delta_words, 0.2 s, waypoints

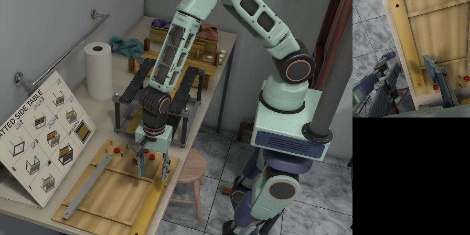R -15 908 843, 0 100 0, -96 0 27, 62. Camera 1049, 4 63 78, 100 -7 0

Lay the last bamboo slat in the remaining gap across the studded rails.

R left 2 down 40 near 17 tipaway 0
